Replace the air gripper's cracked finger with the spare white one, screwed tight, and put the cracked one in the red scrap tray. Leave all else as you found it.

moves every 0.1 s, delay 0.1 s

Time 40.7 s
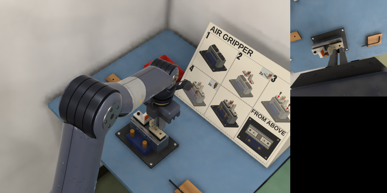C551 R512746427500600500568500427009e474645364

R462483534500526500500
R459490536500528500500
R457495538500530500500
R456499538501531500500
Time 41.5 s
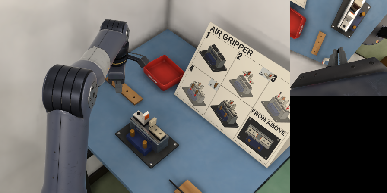C551 R478739457501600500494500400009e462652379

R461523534501527500500
R461526533501527500500
R463527532501527500500
R465527531501525500500
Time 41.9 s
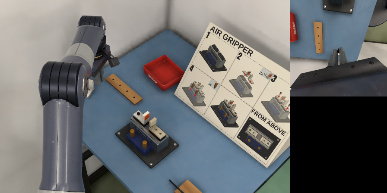C551 R460749473501600499454499411009e455663393

R473527524501519500500
R483524514501512500500
R493516506501506501500
R498509501
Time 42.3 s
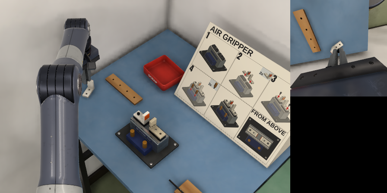C551 R448761483501600499430500428009e450676403

R501503499
hold
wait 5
R500498498
hold
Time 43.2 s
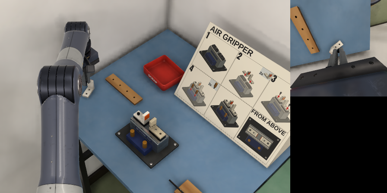C551 R448764484500600499429499430009e450677404

hold
hold
R499509498
R498519497
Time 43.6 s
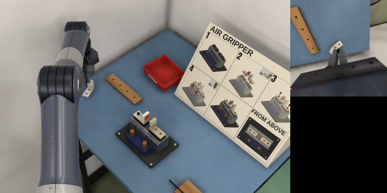C551 R447765484500600499429499430009e449678404

R498520497
R500515498501500500500
R500510499
R500506499
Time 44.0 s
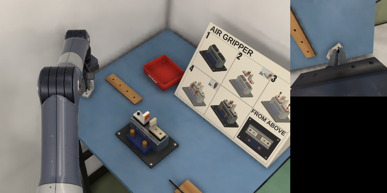C551 R447772483500600500429500430009e449680406

R500502499
hold
hold
R501500499
R501501498
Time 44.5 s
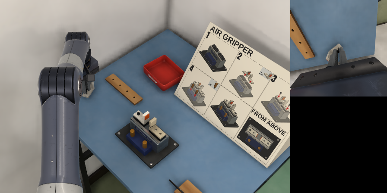C551 R447773483500600500429500430009e449680406

R500503498
R500503499
R500504499
R500504499
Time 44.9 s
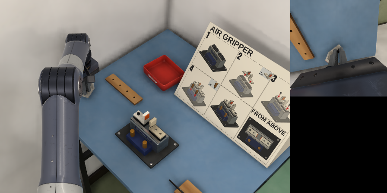C551 R447775483500600500429500430009e449681406

hold
hold
hold
R501499499500500500510
hold
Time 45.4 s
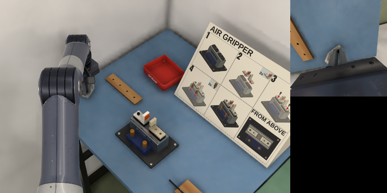C551 R447776483500600500429500430009e449681407

hold
hold
R501490497501501500500
R504475495502503499500
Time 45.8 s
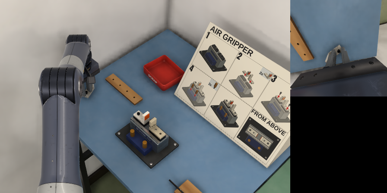C551 R447776483500600500429500430019e449680406

R513465488505511499500
R526465477509521500500
R536467468512528501500
R539470464514532501500
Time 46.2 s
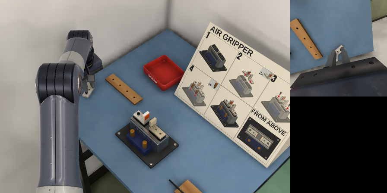C551 R453764478501600507418505443019e452668398

R541472462514533502500
R541473462512533503500
R541474462510532503500
R543475460508533503500
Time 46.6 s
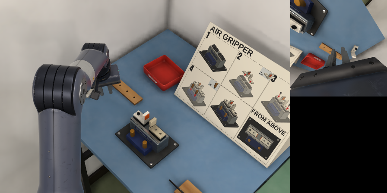C551 R470752463506596526401509489019e458650377

R543477459507533502500
R543479459505533501500
R544480458505534500500
R544482459505534499500
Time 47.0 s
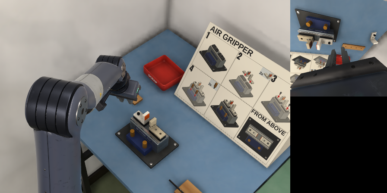C551 R491741443519593531411503545019e460639355

R537493465504529499500
R524512477503519500500
R512521489501509500500
R505515496
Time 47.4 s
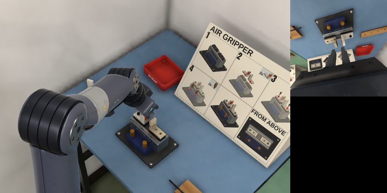C551 R504741430529592528432499574019e462638351

R501507499
hold
hold
hold
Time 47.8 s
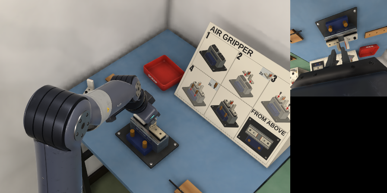C551 R505744430530592527433500574019e462639353

hold
hold
R500501500
hold
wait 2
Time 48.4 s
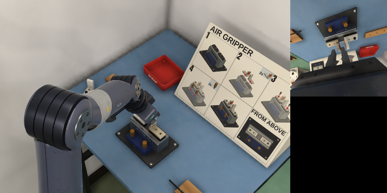C551 R505745430530592527433500574019e462639353

R502506502
R504513504
R506517505
R506517504
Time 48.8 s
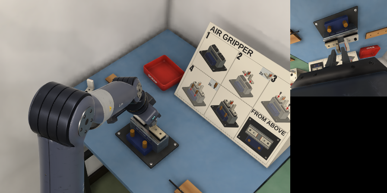C551 R506750432530592527433500574019e464641357

R505513503
R503509502
hold
hold
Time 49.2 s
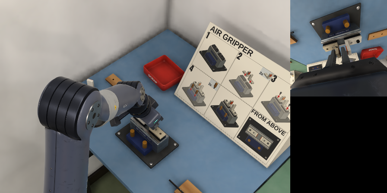C551 R508754433530592527433500574019e466642361

hold
R500500499500501500481
hold
hold
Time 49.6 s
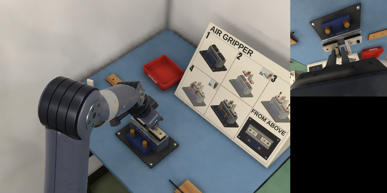C551 R508754433530592526434500575013e466642361

hold
hold
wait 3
R500494499
R500487500
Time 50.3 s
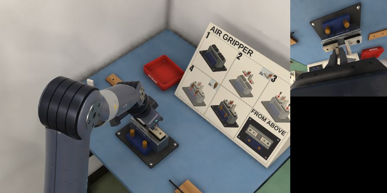C551 R508753433530592526434500575010e466642360

R501473504501499500500
R502463511501497499500
R503465526501495499500
R504475541501493500500
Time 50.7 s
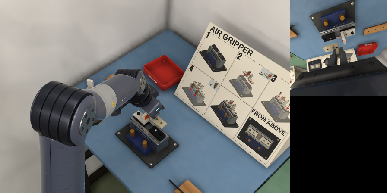C551 R508740439530591529431500572010e464640357

R505482550501491500500
R505487552502491499500
R505492553503491499500
R505496553503490499500
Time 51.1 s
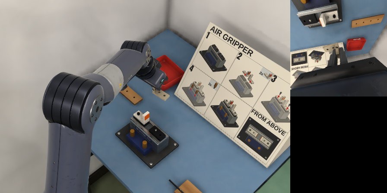C551 R510735458527590533423499564010e467645366

R505503553502490499500
R505509553503490499500
R505515551503491498500
R505518548503491498500
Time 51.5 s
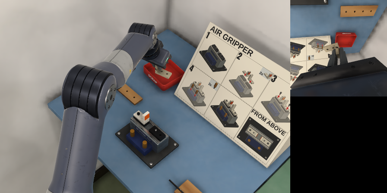C551 R513738485522589540414499550010e472659386

R504522547503491498500
R505525547503492499500
R505527543503493499500
R504529535503493498500
